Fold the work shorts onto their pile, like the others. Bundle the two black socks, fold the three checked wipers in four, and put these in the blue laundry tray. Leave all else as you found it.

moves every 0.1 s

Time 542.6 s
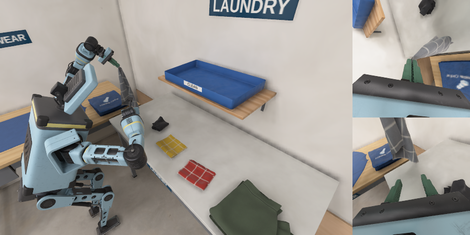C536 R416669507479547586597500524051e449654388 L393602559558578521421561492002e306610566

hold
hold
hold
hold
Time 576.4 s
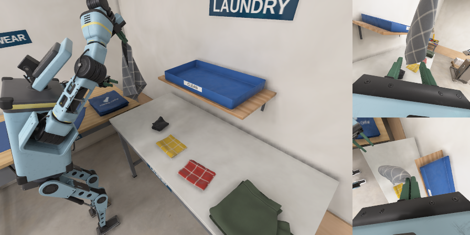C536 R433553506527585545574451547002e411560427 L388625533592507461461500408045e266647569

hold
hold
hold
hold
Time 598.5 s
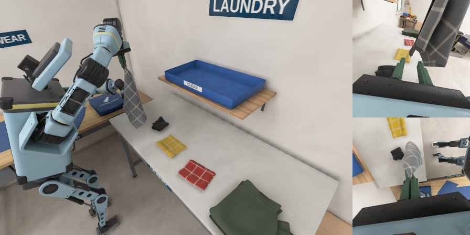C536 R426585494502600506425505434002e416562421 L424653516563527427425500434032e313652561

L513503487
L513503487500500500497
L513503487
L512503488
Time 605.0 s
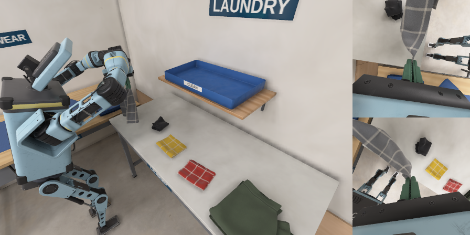C536 R426617493508599506600492499002e432581416 L385634546520595476422501437002e302608572

R499513498499483498500 L491498505508500503500
R499515497499484498500 L491500505508500502500
R498514497499484498500 L491499505508499502500
R498514498499484498500 L491498504508499502500e495490500
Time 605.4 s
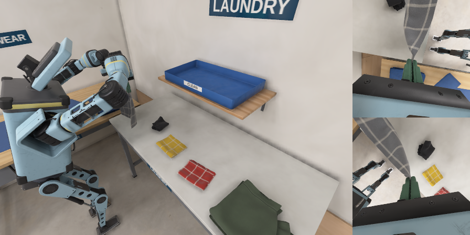C536 R425624492510599507596489527002e434585414 L380633549516598489423505437002e301606572

R498514497499483498500 L491498504508500503500
R499514496499484498500 L491499504508500503500
R499513497499484498500 L491499504509500502500
R498515497499483498500 L491500503509499502500
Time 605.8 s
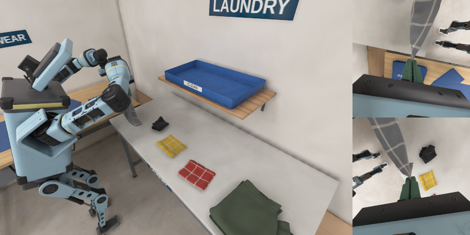C536 R424630491511599508586487550002e436589413 L376633551513599501423511438002e299602572

R498514497499485498500 L491500503508499502500
R499508498499491499500 L495499502
R500503499 L498499501501500501500
L500500500
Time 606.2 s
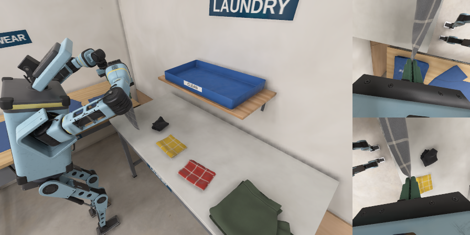C536 R424634490511599508577486562002e437591412 L374633551511599508423514438002e299601572

hold
hold
hold
hold
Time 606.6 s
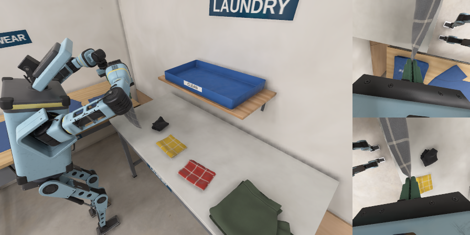C536 R424634490511599508577486562002e437591412 L374633551510599508423513438002e299601572

hold
hold
hold
hold
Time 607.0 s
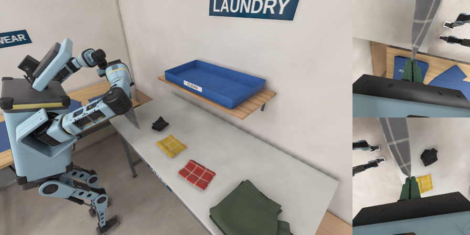C536 R424634490511599508577486562002e437591412 L374633551510599508423513438002e299601572

hold
hold
hold
hold
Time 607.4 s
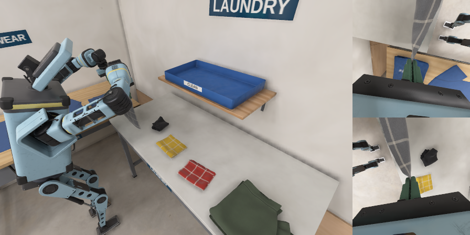C536 R424634490511599508577486562002e437591412 L374633551510599508423513438002e299601572

hold
R488502492501499499500e500496494 L485502495501500499500
R476505485e500494491 L471505490
R473507484e501498492 L468507489
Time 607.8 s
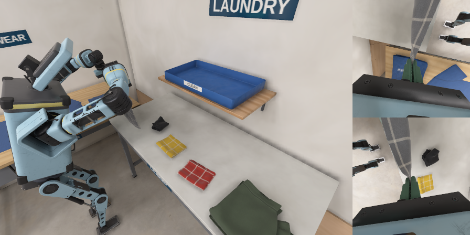C536 R419635487512599509576485563002e437590410 L368634549512599509423515438002e294602573

R477510486500500500500 L473511491500500500500
R484513490501500500500 L482513493
R490518492501500500500 L488517494501500499500
R494520495502500498500 L492520496502500498500
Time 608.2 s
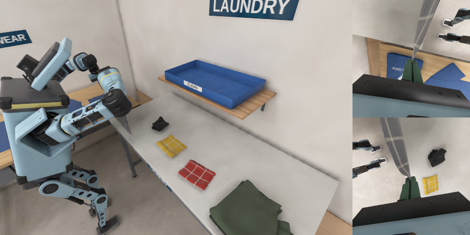C536 R411641482513599510576484562002e438592408 L359640546513599510423516438002e286604574

R497523498502500497500 L496524498502500497500
R506522505503500497500 L506522505503500496500
R515517513504500496500 L515517512504500496500
R520515517504500495500 L520515516504500496500
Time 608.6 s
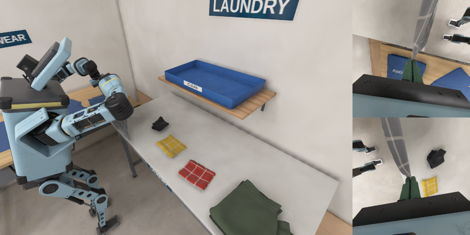C536 R413650484518597515576477561002e439596408 L361649548518597515424523439002e284609575

R520515517504500495500 L521515517504500495500
R519515516504500496500 L519515516504500495500
R518515516503500496500e501506505 L518516515503500496500
R518516515503500496500e501506505 L518516515503500496500e504506501
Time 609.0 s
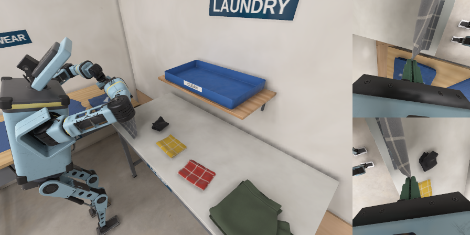C536 R421656490523595519574470560002e440600411 L369655554523595519426530440002e287613575

R518517515504500496500e501509504 L517517515504500496500
R517516515504500496500 L517516514504500495500
R516518514504500496500 L516519513503500495500
R516519514504500496500 L516519514503500496500
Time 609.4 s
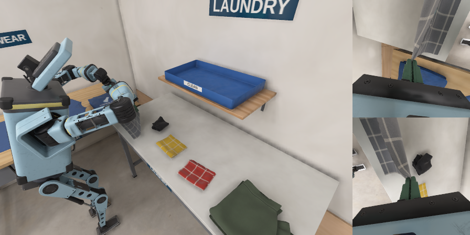C536 R429665497529592524572462558002e440604413 L377663561530592524428538442002e289617575

R516519513503500496500 L516519513503500496500
R516519513503500496500 L516519513504500496500
R514518513503500496500 L514518512504500496500
R509511508 L508511507
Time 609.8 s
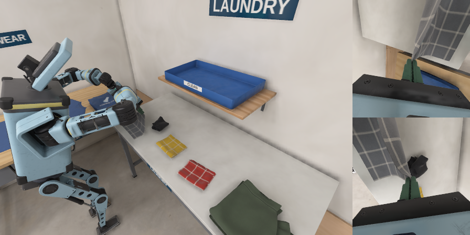C536 R435672502534590527570456557002e440610416 L383671566534590528430544444002e292621575

R503503502501500499500
L500500500
hold
L500500500
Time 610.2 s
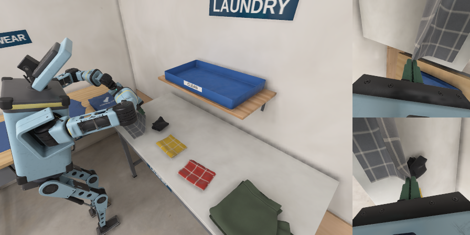C536 R437674503536589529569454556002e440610416 L385673567535589529431545444002e292622575

hold
R502501502501500500500 L502500502
R510505509 L510505509500500499500
R518509514 L518510515
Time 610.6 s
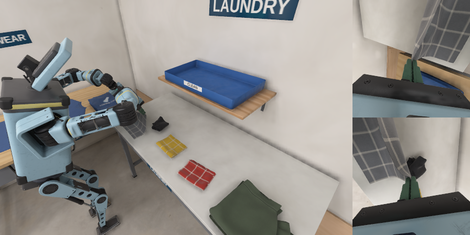C536 R438674504535589529569454556002e440611416 L386673568535589529431546444002e293622574

R518513514501500499500 L518512514501500499500
R513513511 L513512511
R507514505501501499500 L506514505501501498500
R501515501502500498500 L501515501502500497500
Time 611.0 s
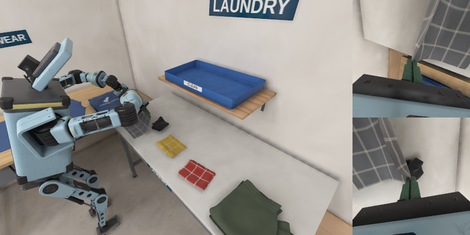C536 R445681509536588529569453555002e439615419 L392679574537588529431547445002e297626574

R495517497503500497500 L495517496502500497500e494506501
R492518493503500497500e501506497 L491518493502500497500
R490516491502500497500 L489516492503500497500
R489513490502500497500 L489514490503500497500
